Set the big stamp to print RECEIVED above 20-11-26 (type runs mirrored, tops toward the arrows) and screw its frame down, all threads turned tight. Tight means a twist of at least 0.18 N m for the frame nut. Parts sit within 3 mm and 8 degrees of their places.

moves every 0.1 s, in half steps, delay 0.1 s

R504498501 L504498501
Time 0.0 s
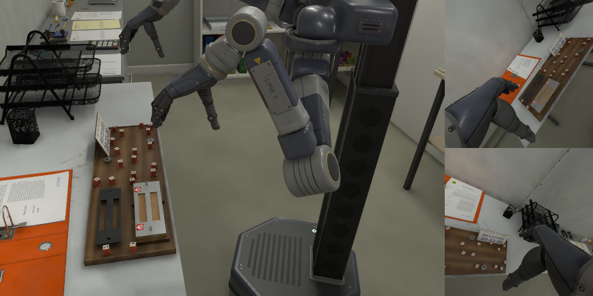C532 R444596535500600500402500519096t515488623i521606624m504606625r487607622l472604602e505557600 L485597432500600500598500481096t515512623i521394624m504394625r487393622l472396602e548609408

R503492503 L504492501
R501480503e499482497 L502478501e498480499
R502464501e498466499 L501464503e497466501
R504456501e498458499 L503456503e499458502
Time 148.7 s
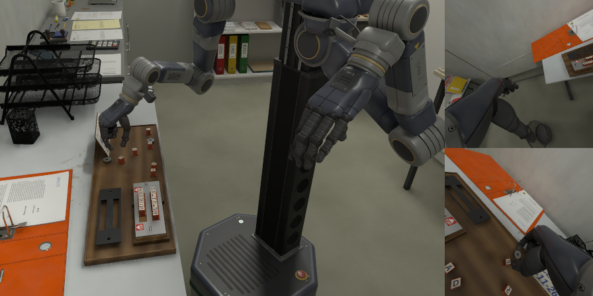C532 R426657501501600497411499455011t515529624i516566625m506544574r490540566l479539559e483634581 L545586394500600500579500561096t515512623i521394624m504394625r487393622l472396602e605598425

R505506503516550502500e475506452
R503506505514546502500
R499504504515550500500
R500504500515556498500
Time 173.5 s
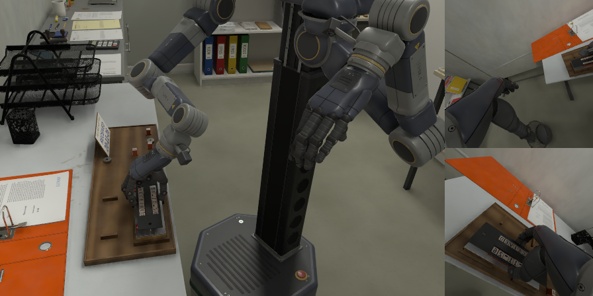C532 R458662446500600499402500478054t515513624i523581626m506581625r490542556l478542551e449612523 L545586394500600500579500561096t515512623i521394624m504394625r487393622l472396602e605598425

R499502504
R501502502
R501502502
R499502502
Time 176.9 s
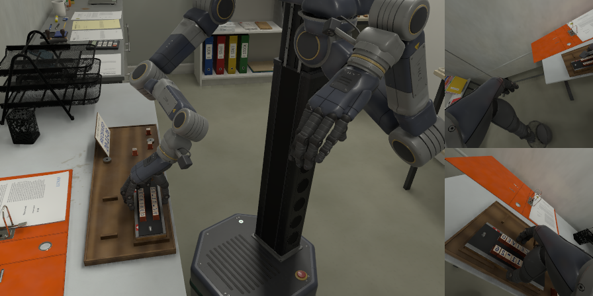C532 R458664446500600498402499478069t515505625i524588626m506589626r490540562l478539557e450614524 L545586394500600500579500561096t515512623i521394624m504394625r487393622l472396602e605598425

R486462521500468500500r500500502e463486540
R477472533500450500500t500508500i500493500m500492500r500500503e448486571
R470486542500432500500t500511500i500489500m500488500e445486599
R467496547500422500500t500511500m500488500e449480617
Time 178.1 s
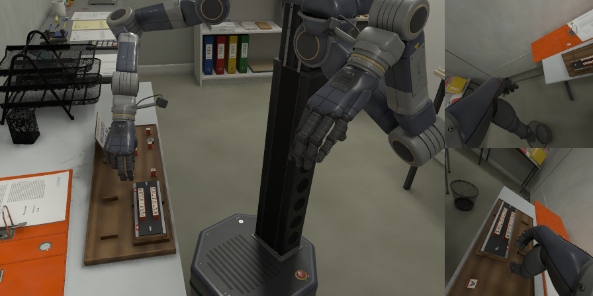C532 R441657469501600500504500400033t515522624i524571625m506571625r490540566l478540559e425586569 L545586394500600500579500561096t515512623i521394624m504394625r487393622l472396602e605598425

R476498529500450500500
R477498531500444500500r501500500l501499501e518546519
R475500539500434500500
R472500544500424500500
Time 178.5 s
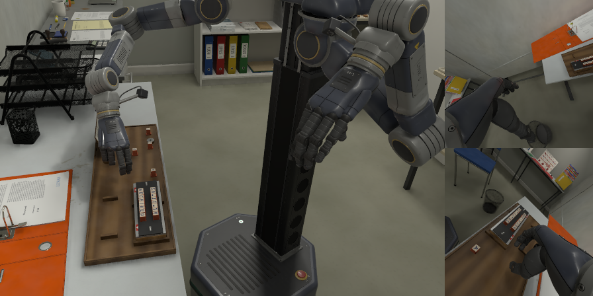C532 R436657475501600500538500407034t515522625i524571625m506571625r490540567l478539559e426586573 L545586394500600500579500561096t515512623i521394624m504394625r487393622l472396602e605598425

R469498546500420500500
R469500546500418500500e490494458
R468500545500418500500e486484449
R467498547499418502500e487482445
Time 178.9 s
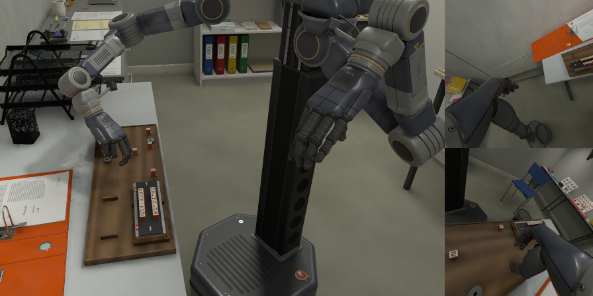C532 R429657486501600500587499450034t515522625i524571625m506571625r491540566l479539560e426590568 L545586394500600500579500561096t515512623i521394624m504394625r487393622l472396602e605598425

R467498547501418502500e490478444
R467500547501418502500e490470442
R467500547501418502500e493470449
R468504545501422502500e496478453
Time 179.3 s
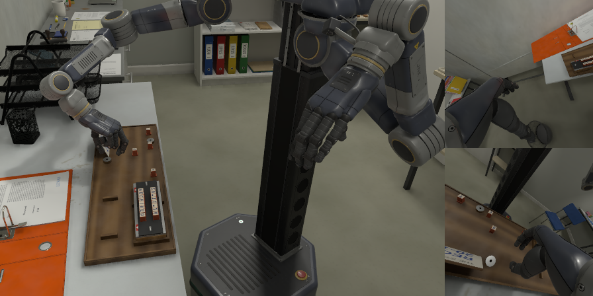C532 R422657496501600499600499510034t515522625i524571625m506571625r491540566l479539560e424585558 L545586394500600500579500561096t515512623i521394624m504394625r487393622l472396602e605598425

R470520542501430502500e498490458
R477532533501446502500
R489538518502472501500
R497534505502492501500
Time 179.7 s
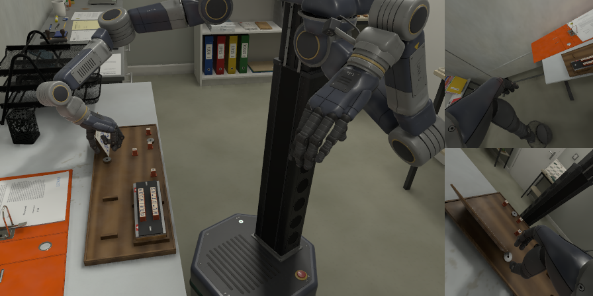C532 R416662504501600499585500553034t515522625i524571625m506571625r491540566l479539560e423582550 L545586394500600500579500561096t515512623i521394624m504394625r487393622l472396602e605598425

R499516502
hold
R501498502499500502500
hold
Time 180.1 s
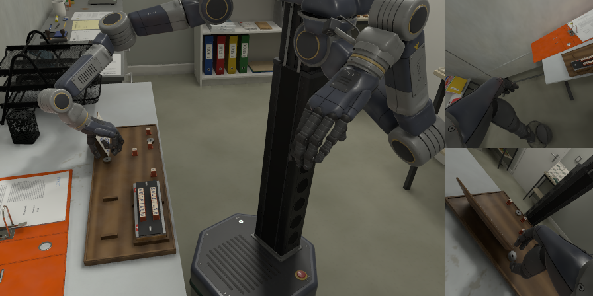C532 R416666504500600500584500554034t515522625i524571625m506571625r491540566l479539560e424585548 L545586394500600500579500561096t515512623i521394624m504394625r487393622l472396602e605598425

hold
hold
Re506522502
Re512540509
Re513544505
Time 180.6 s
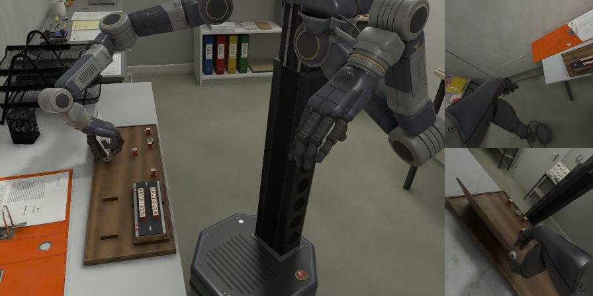C532 R416666504500600500584500554034t515522625i524571625m506571625r491540566l479539560e425586549 L545586394500600500579500561096t515512623i521394624m504394625r487393622l472396602e605598425

Re516542502
Re517542498
Re517540496
Re518538494
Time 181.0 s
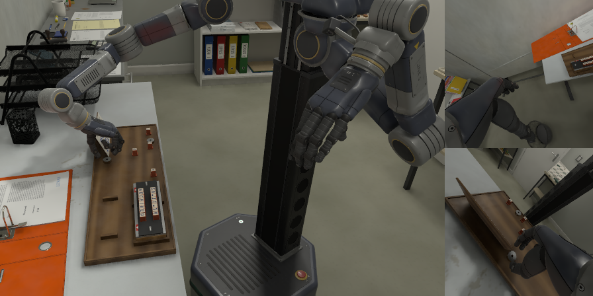C532 R416666504500600500584500554034t515522625i524571625m506571625r491540566l479539560e428596551 L545586394500600500579500561096t515512623i521394624m504394625r487393622l472396602e605598425

Re521538491
Re517530490
hold
R499500502
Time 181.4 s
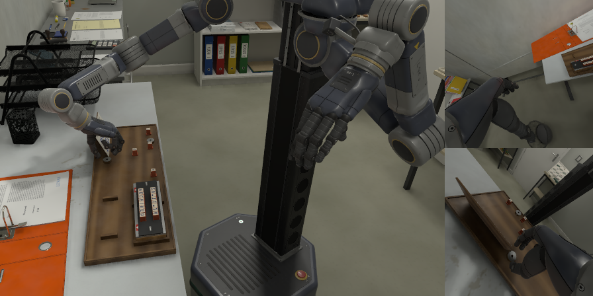C532 R416666504500600500584500554034t515522625i524571625m506571625r491540566l479539560e432604550 L545586394500600500579500561096t515512623i521394624m504394625r487393622l472396602e605598425

hold
hold
R501500502
R501510502
R501520502e500498494
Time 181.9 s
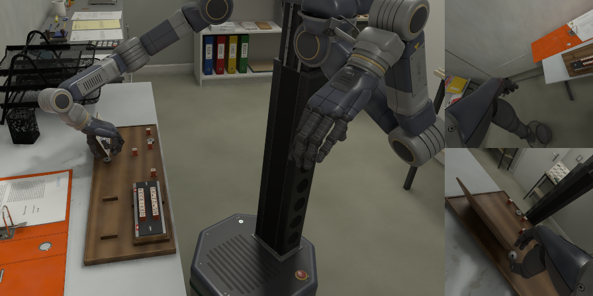C532 R416666504500600500584500554034t515522625i524571625m506571625r491540566l479539560e432604550 L545586394500600500579500561096t515512623i521394624m504394625r487393622l472396602e605598425

R500524500e498494491
R500522500t500505500i500496500m500496500e498496491
R501512502t500506500e499498496
R501502502t500506500i500496500m500496500
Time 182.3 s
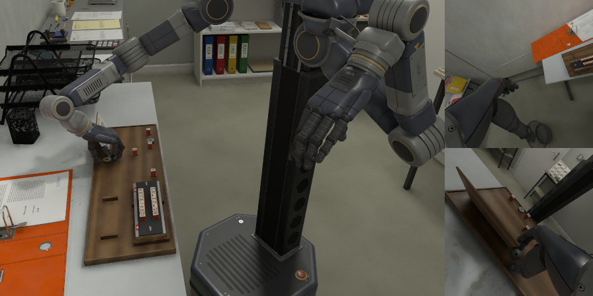C532 R416671504500600500584500554030t515524625i524569625m506570625r491540566l479539560e432604549 L545586394500600500579500561096t515512623i521394624m504394625r487393622l472396602e605598425

Rt500505500i500495500m500495500
Rt500505500
Rt500505500i500495500m500495500
Rt500503499i500499500m500499500
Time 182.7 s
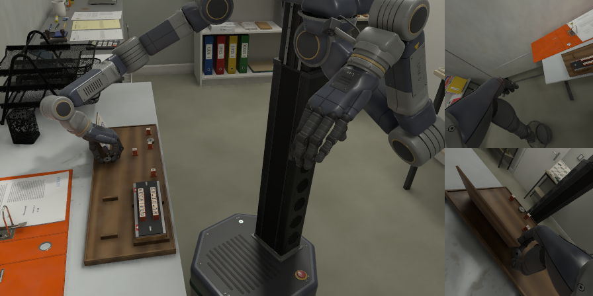C532 R416671504500600500584500554020t515529625i524565626m506565625r491540566l479539560e432603549 L545586394500600500579500561096t515512623i521394624m504394625r487393622l472396602e605598425

Rt501509497i499496499m500496498r499500498l500501498
Rt501516495i499493498m500494497r500500497l500500497
Rt501518494i499492497m499492496l501500497
R501498502i499491497m499492497r500500497l501500497
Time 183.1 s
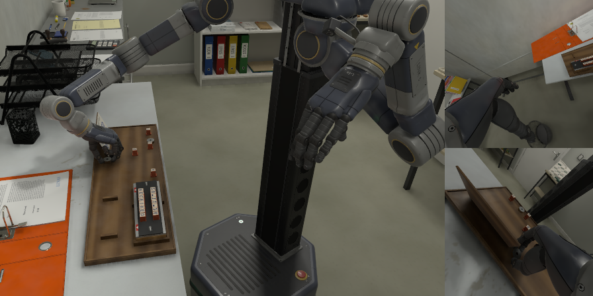C532 R416671504500600500584500554018t515531624i524564626m507565625r490540564l479539558e432603549 L545586394500600500579500561096t515512623i521394624m504394625r487393622l472396602e605598425

R501484502r500500497e493488504
R502466501500502500500m500492497l500500498e483476508
R503444497500504500500r500500497l500500498e479462511
R510434486500510500500e476454506
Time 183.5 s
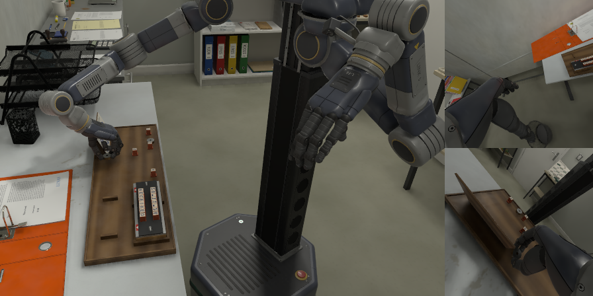C532 R416666503500600500585500553017t515532624i524564625m506564625r491540561l479539555e431601550 L545586394500600500579500561096t515512623i521394624m504394625r487393622l472396602e605598425

R531454452500528500500r500500497l500501498e487468486
R550482418500548500500e503498466
R559496402499556498500e513516460
R561500400499558498500t502516495r499501498l500501498e517522465
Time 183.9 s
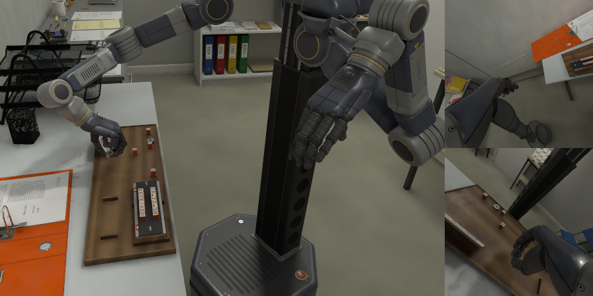C532 R423658490499600500596501529017t515532624i524564625m506564625r491540558l479540553e428595548 L545586394500600500579500561096t515512623i521394624m504394625r487393622l472396602e605598425

R561498400500558500500e519520468
R563498401498558499500
R563500401498558499500r500502499l500501499
R561500400498558501500
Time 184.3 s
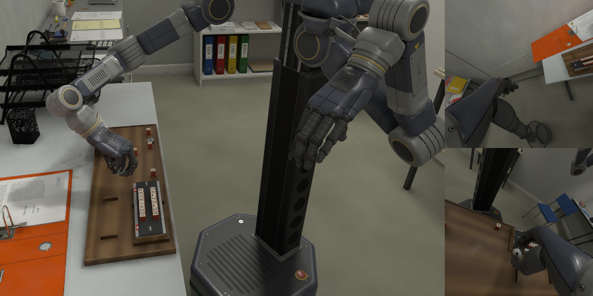C532 R437658468500600501599500486018t515532624i524564625m506564625r490541556l478541551e432600540 L545586394500600500579500561096t515512623i521394624m504394625r487393622l472396602e605598425

R559500400498560501500
R559500400498560499500
R559500400498558499500
R559500402498558501500e521502460
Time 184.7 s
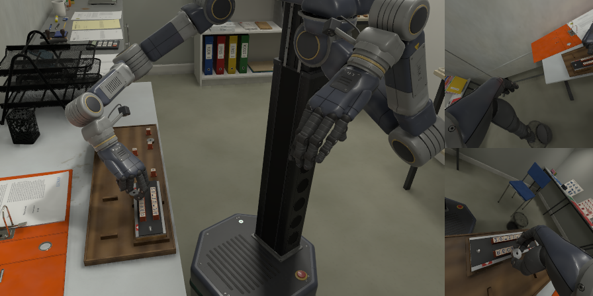C532 R450658445500600501583500445018t515532624i524564625m506564625r490542556l478542551e437604533 L545586394500600500579500561096t515512623i521394624m504394625r487393622l472396602e605598425

R557500407498554501500e519496459
R550500420498548501500
R532510448498532501500
R512516476498514501500
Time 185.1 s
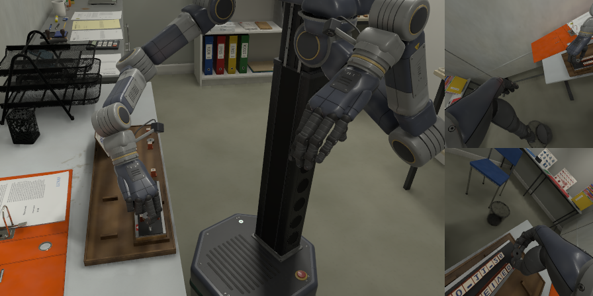C532 R462658426501600501557500418018t515532624i524564625m506564625r490542556l478542551e441604524 L545586394500600500579500561096t515512623i521394624m504394625r487393622l472396602e605598425

R503514495498506501500
hold
hold
hold
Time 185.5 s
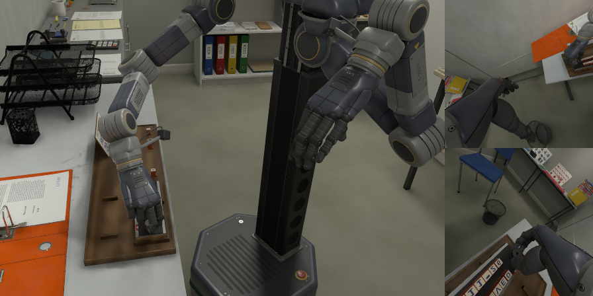C532 R463661424500600500553500416018t515532624i524564625m506564625r490542556l478542551e443604522 L545586394500600500579500561096t515512623i521394624m504394625r487393622l472396602e605598425

R499502504
R497504505
R497506505
R499506504
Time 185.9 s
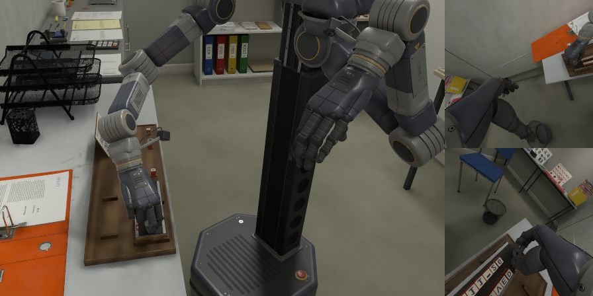C532 R462662425500600500554500416018t515532624i524564625m506564625r490542556l478542551e443605522 L545586394500600500579500561096t515512623i521394624m504394625r487393622l472396602e605598425

R501506502
R501508502
hold
hold
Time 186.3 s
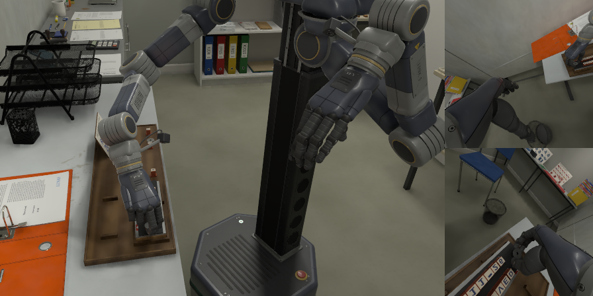C532 R462663425500600500554500416018t515531624i524564625m506564625r490542556l478542551e444606522 L545586394500600500579500561096t515512623i521394624m504394625r487393622l472396602e605598425

R501502502500534500500e511528520
R503500503500568500500e530558535
R501498502500582500500e539560531
R501500502500584500500
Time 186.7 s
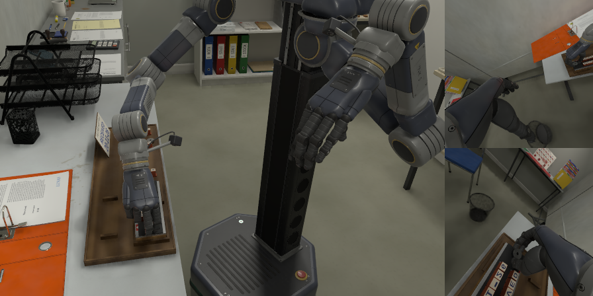C532 R463663425500600500524500403017t514532624i524563625m506565625r490542556l478542551e447612526 L545586394500600500579500561096t515512623i521394624m504394625r487393622l472396602e605598425

R501500502499586502500
R499498502498566501500t501508498i499496499m500495499
R499498502498532501500t500499500i500499500m500499500
Rt500499500i500502500m500501500
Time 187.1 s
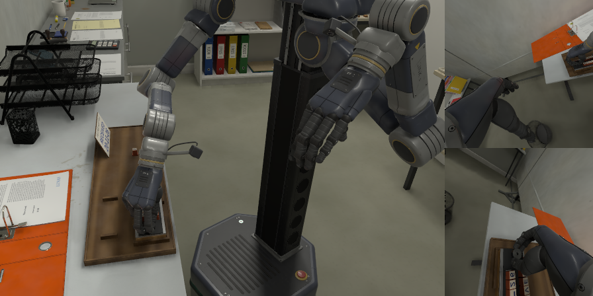C532 R463663425500600499471499404018t514531624i524563625m506565625r490542556l478542551e454619528 L545586394500600500579500561096t515512623i521394624m504394625r487393622l472396602e605598425

Rt500498500i500503500m500503500
Rt500498500i500504500m500504500
R501500502500500500500
Ri500501500m500500499
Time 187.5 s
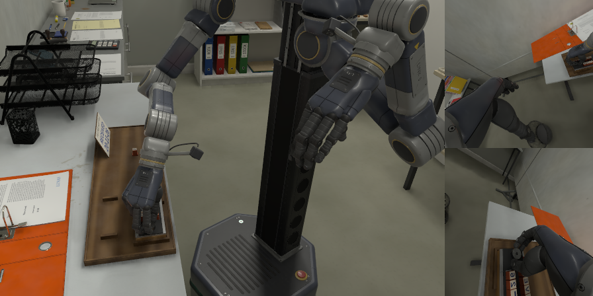C532 R462663425500600499470499405024t514528624i524567625m506568625r490542556l478542551e454619527 L545586394500600500579500561096t515512623i521394624m504394625r487393622l472396602e605598425

R501498502t501498500m500499500r500500503l500498504
R501490502t501498500r500499504l500499503
R499474504r500498507l501498506
R496468522500510500500i500501500r500500504l501499503
R493474552501530498500r500500504l500500502
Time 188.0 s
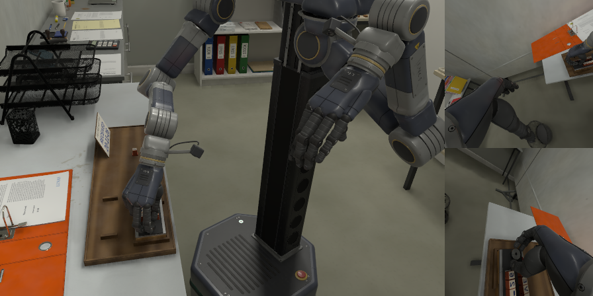C532 R462661425500600499470499405027t515526624i524568625m506568625r490541560l478540554e454619527 L545586394500600500579500561096t515512623i521394624m504394625r487393622l472396602e605598425

R489484584500548500500r500500502l500500502
R482492607500562500500r500500502e528542561
R481498619500570500500r500500502
R480500623502572501500r500500502l500500502
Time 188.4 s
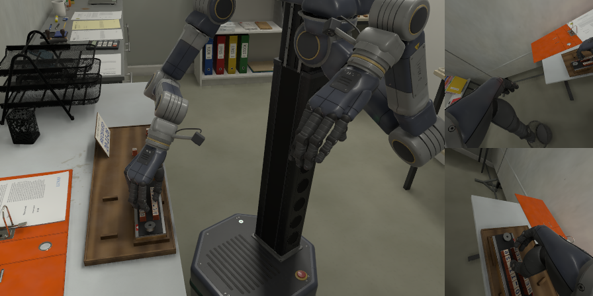C532 R460657441500600499440499420027t515526624i524569625m506568625r490541564l478539558e458626538 L545586394500600500579500561096t515512623i521394624m504394625r487393622l472396602e605598425

R480500623502572499500r500499501
R480500623502572499500m500501500r500499501
R480502623502572501500e560526547
R480502623504570501500l501500500
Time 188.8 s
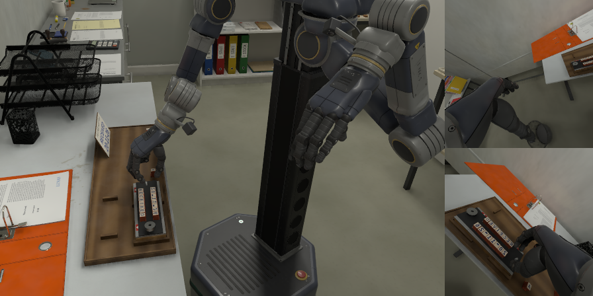C532 R455657467501600498407500462027t515526624i524569625m506568625r490540566l478539559e471635551 L545586394500600500579500561096t515512623i521394624m504394625r487393622l472396602e605598425

R480500623504570501500
R480500623502572501500
R480502623502572501500
R480502623502570499500
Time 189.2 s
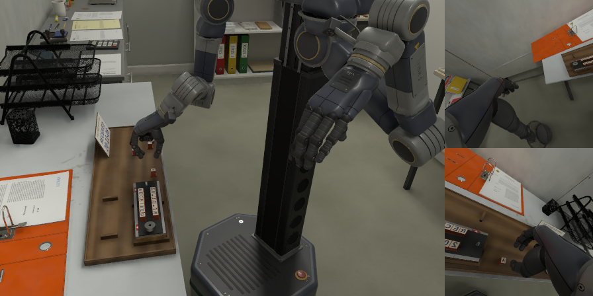C532 R451657494500600499401500515028t515526624i524569625m506569625r490540566l479539559e489639560 L545586394500600500579500561096t515512623i521394624m504394625r487393622l472396602e605598424

R481502621502560499500
R480502623502544501500
R483510613502526501500
R486526593
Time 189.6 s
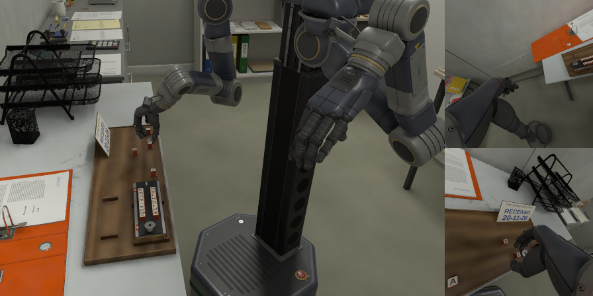C532 R447657520500600499417501556028t515526624i524569625m506569625r490540566l479539559e512638563 L545586394500600500579500561096t515512623i521394624m504394625r487393622l472396602e605598424

R492536564t500499500
R496540530501500502500
R498532508
R499514502
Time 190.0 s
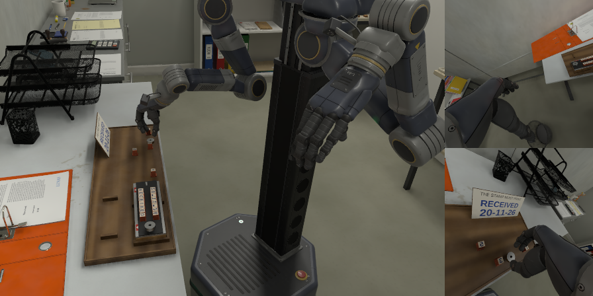C532 R445664534500600499420501560028t515525624i524569625m506569625r490540566l479539559e528632563 L545586394500600500579500561096t515512623i521394624m504394625r487393622l472396602e605598424

hold
hold
R499512502500502500500
R501522502
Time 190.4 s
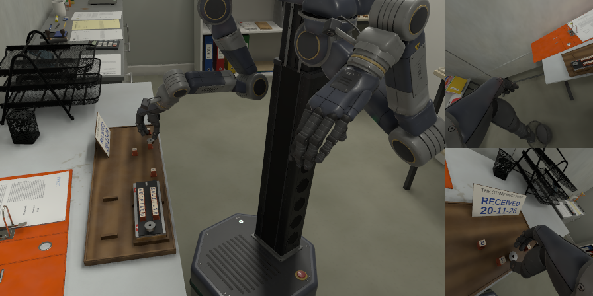C532 R445666534500600500420500560029t515525624i524569625m506569625r490540566l479539559e529632563 L545586394500600500579500561096t515512623i521394624m504394625r487393622l472396602e605598424

R501524502500502500500
R501524502t500504500i500497500m500496500
R499514502500502500500t500505500i500496500m500495500
R499504502t500505500i500496500m500495500
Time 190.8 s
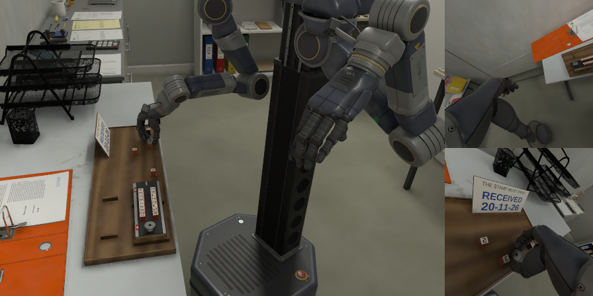C532 R445671534500600500421500561028t515525624i524568625m506568625r490540566l479539559e530631563 L545586394500600500579500561096t515512623i521394624m504394625r487393622l472396602e605598424

Rt500505500i500496500m500495500
Rt500499500i500496500m500499500
Ri500496500
Rt500500499i500495500m500500499
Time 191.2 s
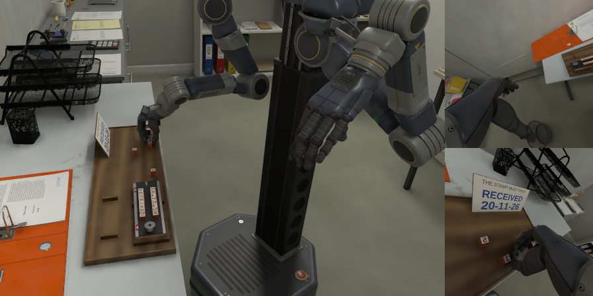C532 R445671534500600500421500562020t515528625i524563625m506564626r490540566l479539559e530632563 L545586394500600500579500561096t515512623i521394624m504394625r487393622l472396602e605598424

Rt501507499i499499500m500496499
Rt501513497i499498499m500494498r500500497l500500498
Rt501511498i499500499m500495499
R499498502t501511497i499497499m500495498r500500497l501500497
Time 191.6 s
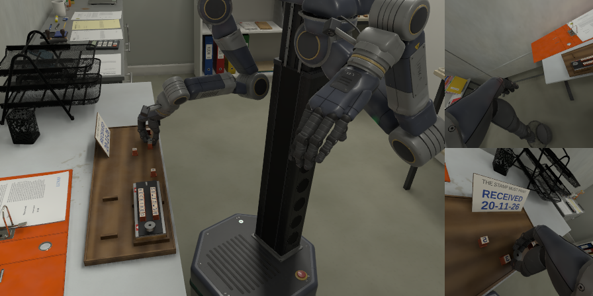C532 R445671534500600500421500562018t515529624i524561625m506564626r490540566l479539559e530632563 L545586394500600500579500561096t515512623i521394624m504394625r487393622l472396602e605598424

R499484502t501512497i499496499m499493498r500500497
R499464502500498500500m499492497r500500497l501500498
R501446498500490500500i499495498r500500497l500500498
R498438491500478500500t500511497r500500497l500500498
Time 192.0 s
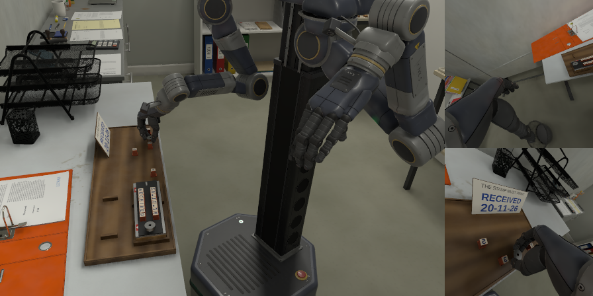C532 R445667534500600500421500561017t515531624i523562625m506564626r490540562l479540556e529632563 L545586394500600500579500561096t515512623i521394624m504394625r487393622l472396602e605598424

R494456476500450500500t500512497l500500498
R491480463500422500500r500501497l500501498
R491494456500410500500t500513496l500501498
R492498452498406499500t500515495i500495498m500491496l500501498
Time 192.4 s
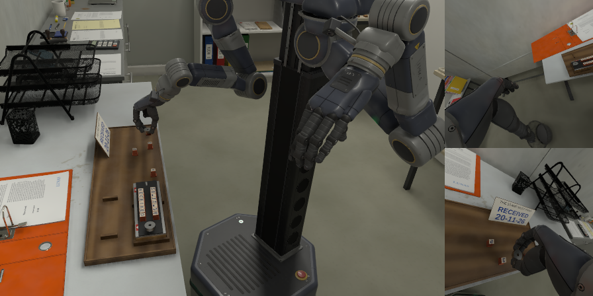C532 R444658528500600500404500529017t515530624i523561625m506564626r491540559l479540553e529632566 L545586394500600500579500561096t515512623i521394624m504394625r487393622l472396602e605598424

R490498452498404499500t501517495i500494498m500490496r499501499
R488496451498402501500r499501499l500501499
R488498451498402501500
R488498451498404501500r500501499
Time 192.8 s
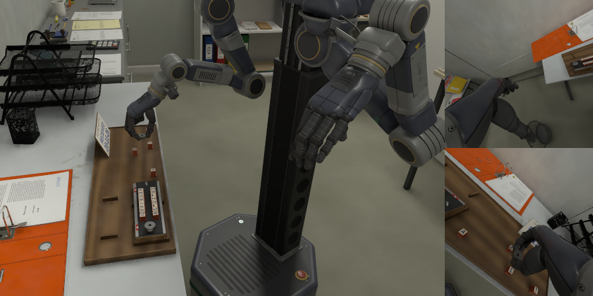C532 R442658517501600500410501457016t515531624i524561624m506564626r490541557l478541552e526633568 L545586394500600500579500561096t515512623i521394624m504394625r487393622l472396602e605598424

R490498452498404499500
R490498452498402499500
R490498452498402499500
R490498452498402499500
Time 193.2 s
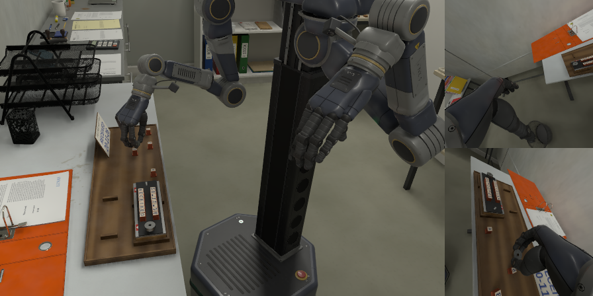C532 R439657506500600500462500408016t515531624i524561624m506564626r490542556l478542551e508639562 L545586394500600500579500561096t515512623i521394624m504394625r487393622l472396602e605598424

R490498452500402500500
R490496452500404500500e382486463
R490496452500404500500
R489498454500404500500
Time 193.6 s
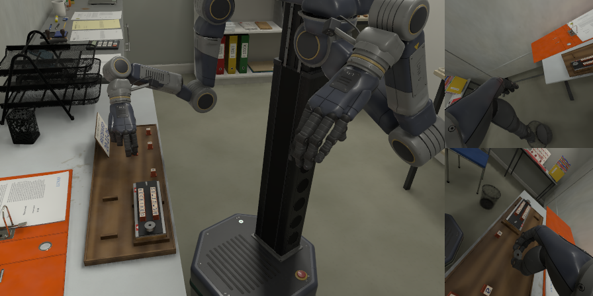C532 R437657494500600500535500406016t515531624i524561624m506564626r490542556l478542551e483638553 L545586394500600500579500561096t515512623i521394624m504394625r487393622l472396602e605598425

R492496452499404498500
R492496452498404499500
R492496450500404500500e404432446
R492498452500406500500e404416448
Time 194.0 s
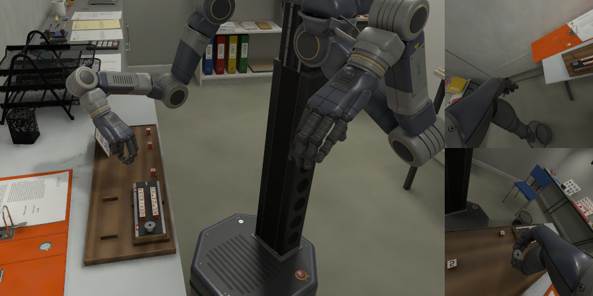C532 R435657484500600500589500455016t515531624i524561624m506564626r490542556l478542551e460629542 L545586394500600500579500561096t515512623i521394624m504394625r487393622l472396602e605598425

R490498458500412500500e420408444
R491498463498420499500t500516495m500489495r500501499e445410434
R492498473498440499500e471432443
R494496484498462499500e488456460
